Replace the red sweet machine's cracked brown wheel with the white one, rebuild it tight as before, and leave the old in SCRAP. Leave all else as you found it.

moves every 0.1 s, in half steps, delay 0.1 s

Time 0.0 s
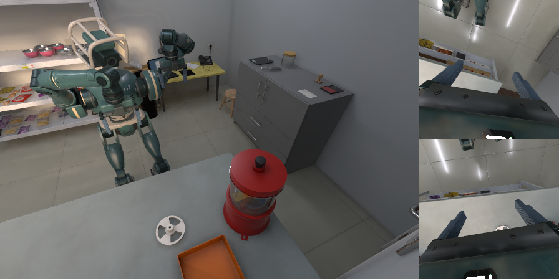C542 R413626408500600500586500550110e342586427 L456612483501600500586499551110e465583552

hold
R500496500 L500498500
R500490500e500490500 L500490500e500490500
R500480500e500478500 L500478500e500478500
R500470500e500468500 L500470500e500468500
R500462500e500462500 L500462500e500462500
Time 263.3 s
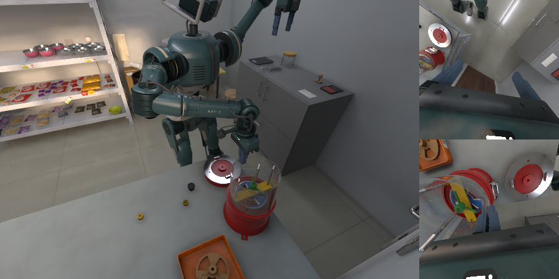C542 R531638375505600492461509591003e455573375 L580554495500600500569499572110e569527564

R497498509
R499498504502500500500
R500498500504500501500
R502498498507500503500
R502500498507500503500
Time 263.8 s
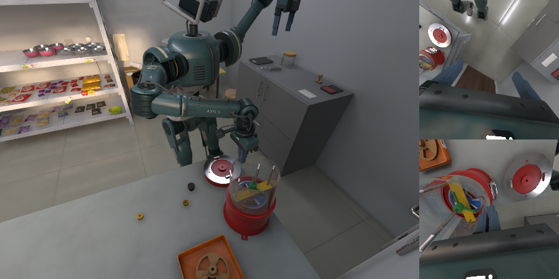C542 R531638375505600493461508592003e454573375 L580553495500600500569499572110e569527564

R502500498507500503500
R502500498507500503500
R502500498507500503500
R502502498
R501502496502500502500
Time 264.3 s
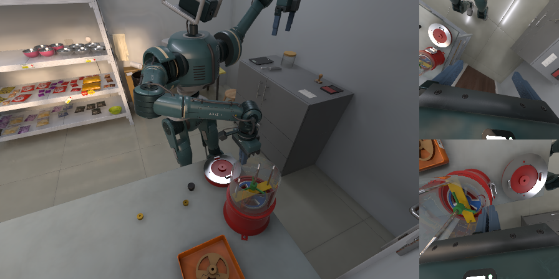C542 R532638374502600498461502592003e456574375 L580554495500600500569499572110e569527564

R501502496
hold
hold
R500498500
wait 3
R500500500500500500520
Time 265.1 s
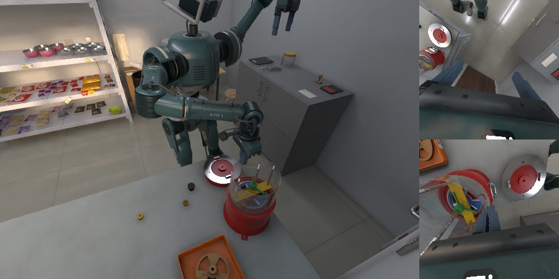C542 R532638374501600499461501592003e457574375 L580554495500600500569499572110e569527564

hold
hold
hold
R500496498
R500474498
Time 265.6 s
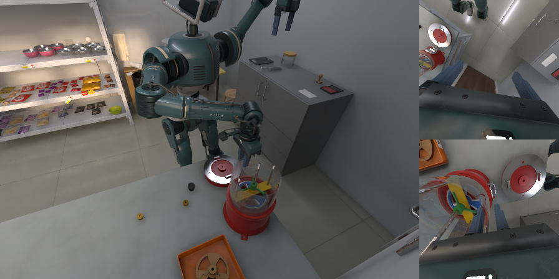C542 R532638374501600500461501592023e457574375 L580553495500600500569499572110e569527564

R500448500500500500505
R497436507
R491440518
R480468542
R473500563e478490499
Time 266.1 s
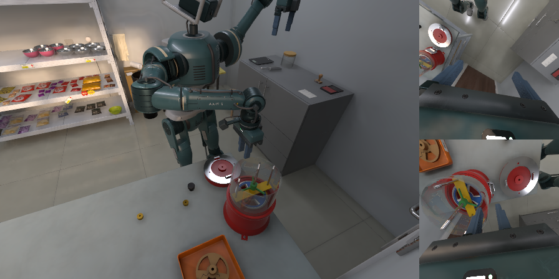C542 R531626375501600499461501592028e456569376 L580554495500600500569499572110e569527564

R471536571
R469560572
R470576569
R472580567
R472582567502498502500e506528497
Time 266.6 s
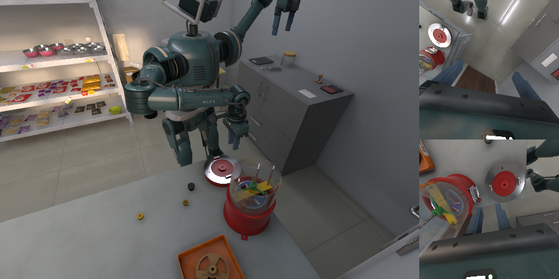C542 R523636394501600499461501592028e451572375 L580553495500600500569499572110e569527564

R474584565
R475584561
R473584561
R473582563
R475580561e529540506
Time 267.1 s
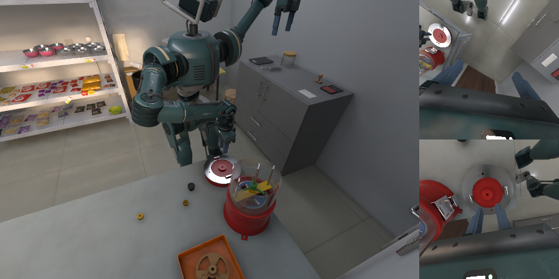C542 R515659411500600500460500592028e454582375 L580554495500600500569499572110e569526564

R479566550e525536506
R485548537502500500500
R491526520
hold
R500500500
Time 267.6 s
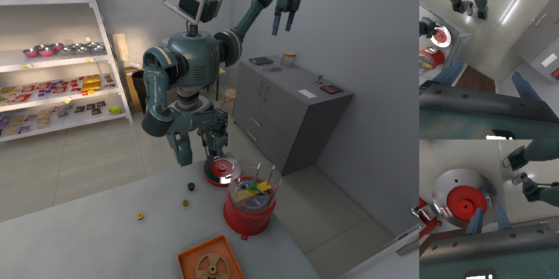C542 R510675423500600500460500592028e459592376 L580553495500600500569499572110e569527564

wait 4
R502502498
hold
R500500500
hold
hold
R500518500
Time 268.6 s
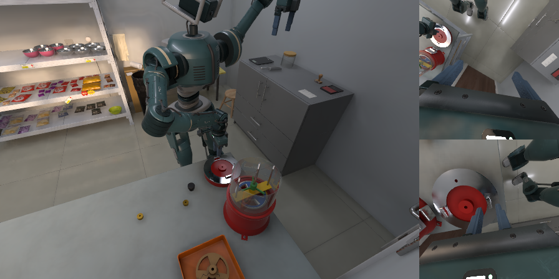C542 R510675423500600501460500592028e459592376 L580553495500600500569499572110e569527564

R500538500
R498544502498500502500
R498538502
R500528500
R500520500
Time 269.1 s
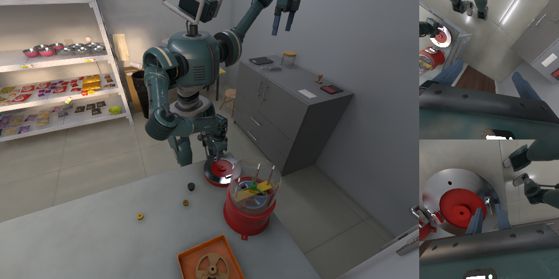C542 R510684423499600500460500592028e461597377 L580553495500600500569499572110e569527564

R500510500
R500504500
hold
R500500500500500500472
hold
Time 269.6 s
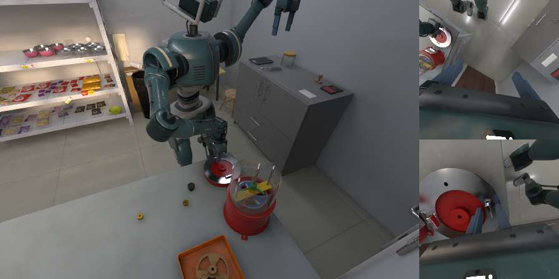C542 R510687423499600500460500592028e462599378 L580553495500600500569499572110e569527564

hold
hold
hold
hold
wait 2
R500476500
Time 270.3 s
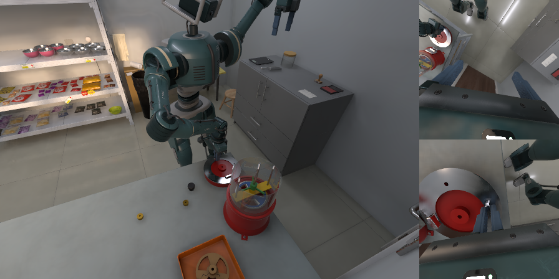C542 R510687423499600500460500592009e462599378 L580553495500600500569499572110e569527564

R500450500
R502424498e490450489
R501406496
R503398495
R503396493
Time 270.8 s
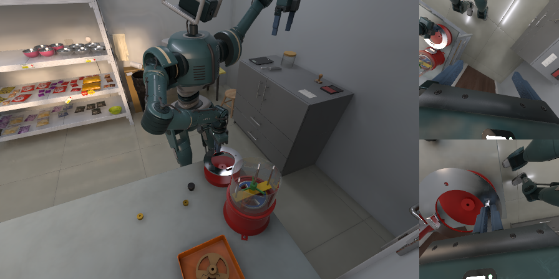C542 R510668423499600500460500592009e459589376 L580553495500600500569499572110e569527564

R504396489
R506398487e484442500
R508398485e484442502
R509396480e480448503
R512400474e483456505
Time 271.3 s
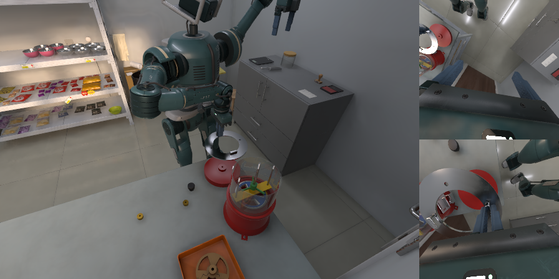C542 R512640419499600500460500592009e454574375 L580553495500600500569499572110e569527564

R515404465e487458508
R521412452e489464508
R527422441e491472505
R531436428
R534450418
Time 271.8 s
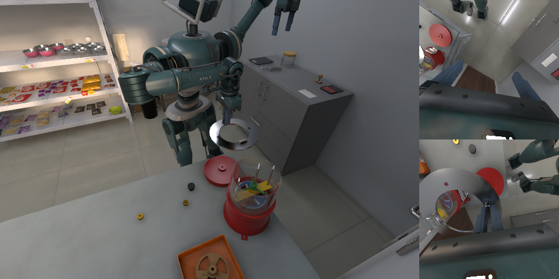C542 R518616407499600501460499592009e450564376 L580553495500600500569499572110e569527564

R539462411
R540472407
R540484405496502499500e527494504
R540494407e531494505
R537506415
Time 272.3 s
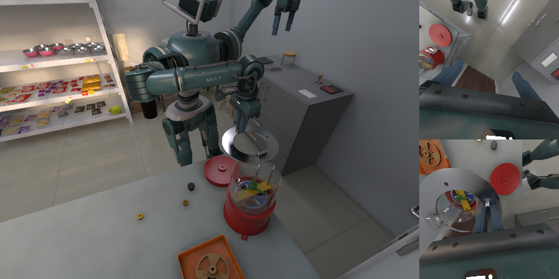C542 R528607382499600501460499592009e454562377 L580553495500600500569499572110e569526564

R531524428
R520546456
R507564483
R501564496
R500552500
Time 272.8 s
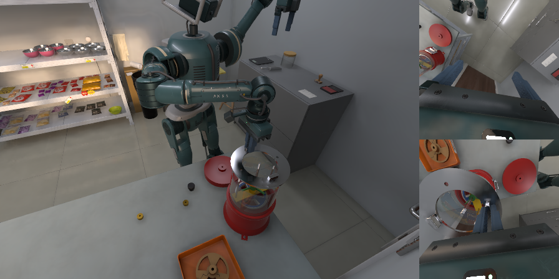C542 R534618369500600500460500592009e460567377 L580553495500600500569499572110e569527564

R500530502
R500510502
hold
hold
R500500500
R500504500
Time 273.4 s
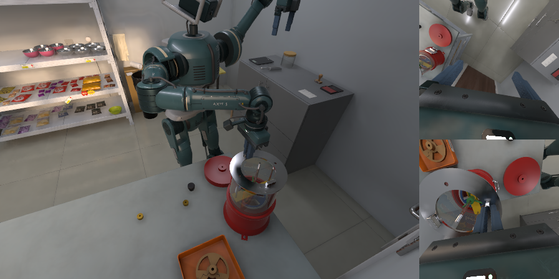C542 R534624369500600500461500592009e460570376 L580553495500600500569499572110e569527564

R500508500
R500508500
R500508500
R500508500
R500508500e500498500
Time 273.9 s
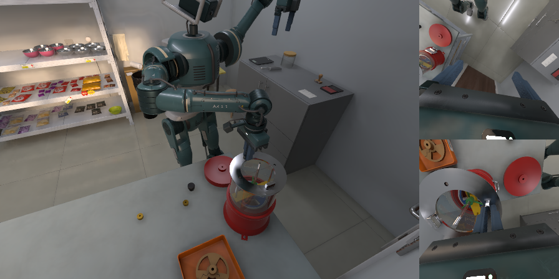C542 R534626369500600500461500592009e460571376 L580553495500600500569499572110e569527564

R500506498e500498500
R500506500e500498500
R500508500
R500506500
R500506500
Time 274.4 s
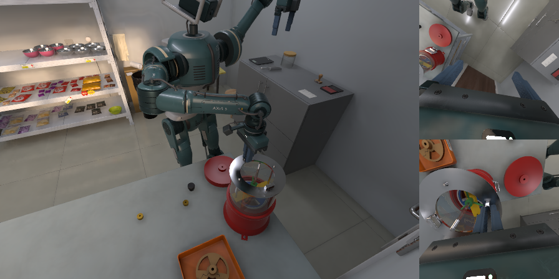C542 R534629369500600500461500592009e460571376 L580553495500600500569499572110e569526564

R500504500
R500504500
hold
hold
R500502500500498500516
hold
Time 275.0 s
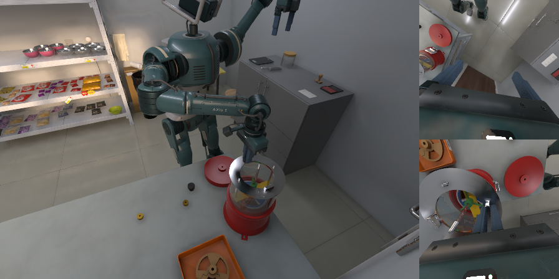C542 R534630369500600500461500592009e460572376 L580553495500600500569499572110e569526564

hold
hold
R500494500
R500472500
R500446500500500500516
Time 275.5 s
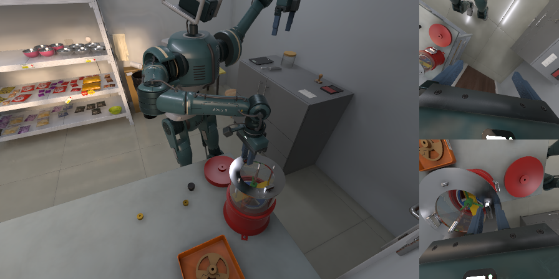C542 R534630369500600500460500592025e460572376 L580554495500600500569499572110e569527564

R498422500
R496412501500496500500
R488430498500494500500e491468505
R477460497500492500500
R461494496500488500500
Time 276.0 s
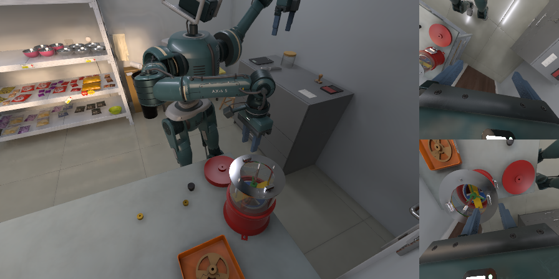C542 R532611369500600499458500591041e459564377 L580554495500600500569499572110e569527564

R444522492500486500500
R428546491500484502500
R422560492500482502500
R426572493500484500500
R434580494500484500500e436528502
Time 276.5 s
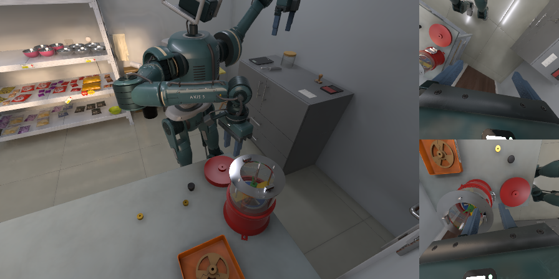C542 R516618367500600499445500584041e443569375 L580553495500600500569499572110e569527564

R443586495502480500500
R446588494502478500500
R446590494500478500500
R446588494500478500500
R444588494500480500500
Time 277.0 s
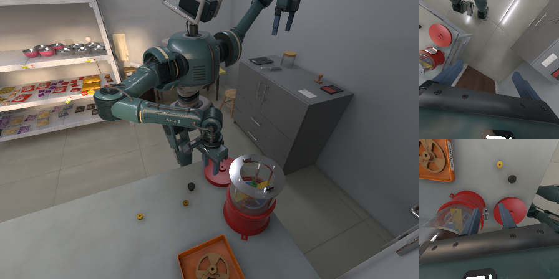C542 R500642366500600500430500572041e427578376 L580553495500600500569499572110e569527564

R446588494500482500500
R447590496500480500500
R446590494500480500500e475518510
R446588494500482500500e479514509
R449584496500482500500e487514506
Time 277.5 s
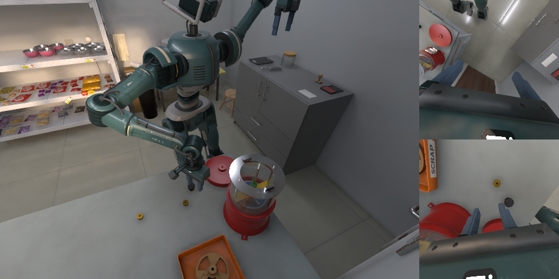C542 R485666364500600500418500557041e417585379 L580553495500600500569499572110e569527564

R457570497500484500500e489514506
R469552495500488500500
R484528498
hold
R500500500
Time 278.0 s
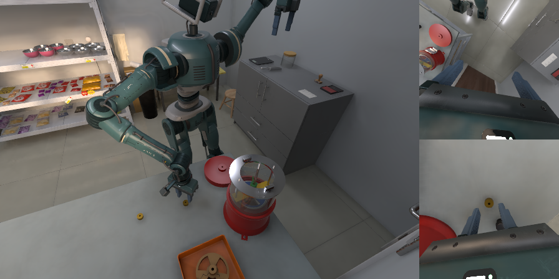C542 R475683363500600501411500546041e414589381 L580553495500600500569499572110e569527564

hold
R500502500
R500518502
R502536502
R502542500
R500540500
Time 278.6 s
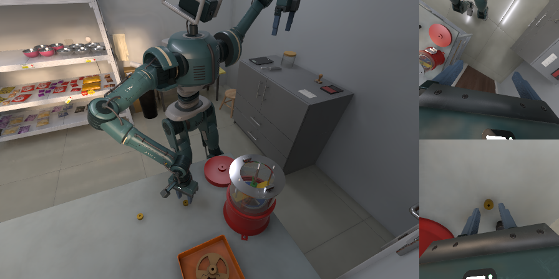C542 R475687363500600500411500546041e416590380 L580553495500600500569499572110e569527564

R500530500
R500520500498500498500
R500510500
hold
hold
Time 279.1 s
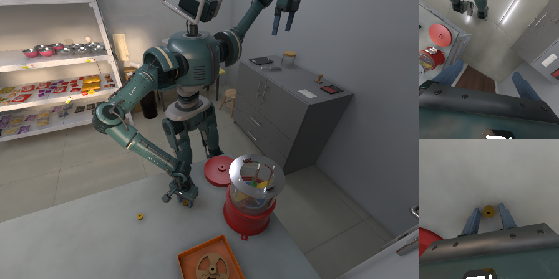C542 R475695363500600500411500547041e419593379 L580553495500600500569499572110e569527564

R500498500500500500460
hold
hold
hold
hold
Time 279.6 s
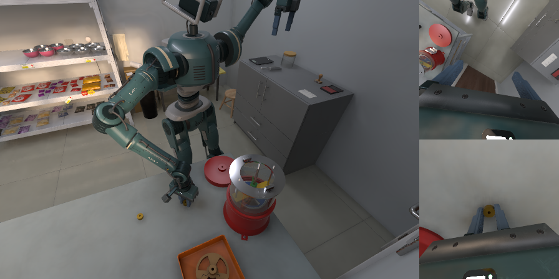C542 R475694363500600500411500547024e419593379 L580553495500600500569499572110e569527564

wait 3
R508482499500494500500
R516458496500486500500
R527434490500478500500
R535418489500470500500
R541408488500464502500
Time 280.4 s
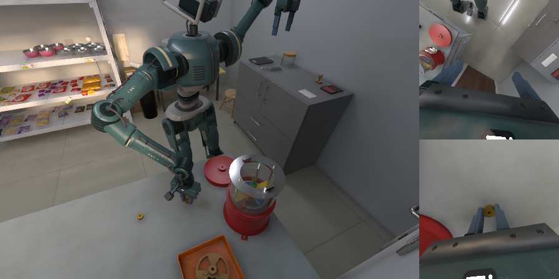C542 R478686362500600499407501537024e418590379 L580553495500600500569499572110e569527564

R543404487500462502500e515470492
R544404485500462500500e519466491
R542406485500464500500
R542408485500464500500
R542410485500464500500
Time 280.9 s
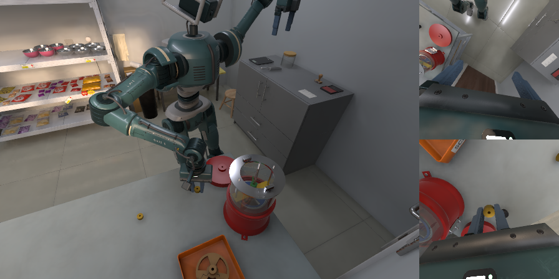C542 R490660358500600500400500503024e421583378 L580553495500600500569499572110e569527564

R545410487500464500500
R546410485500464500500
R548410484500464500500
R552410484500464500500e552462494
R558416481500464500500
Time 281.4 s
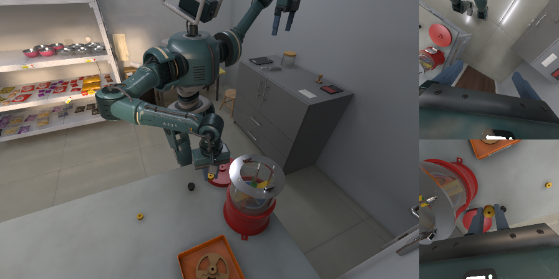C542 R503635354500600500405500469024e431576376 L580553495500600500569499572110e569527564

R566422480498464500500
R570436479498464500500
R567454477500466500500
R550490482500476500500
R531528489500488500500
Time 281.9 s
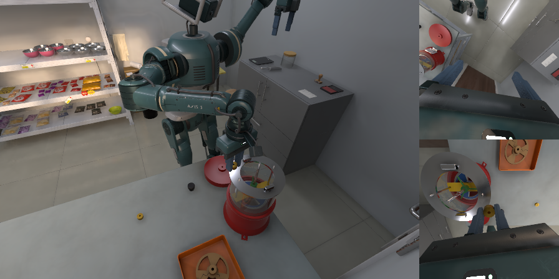C542 R520615349500600500421500439024e451568376 L580554495500600500569499572110e569527564

R513550494500494498500
R504550497
R500530500
hold
R500500500
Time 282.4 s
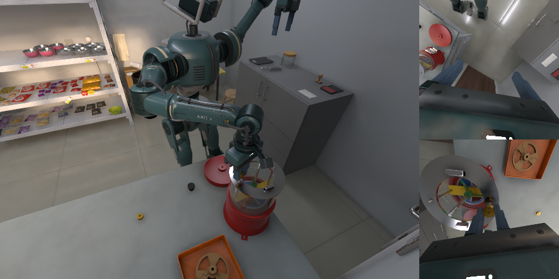C542 R524625347501600500425501434024e455572375 L580553495500600500569499572110e569527564

hold
hold
R500504500
R500508500
R498508500
R498506500
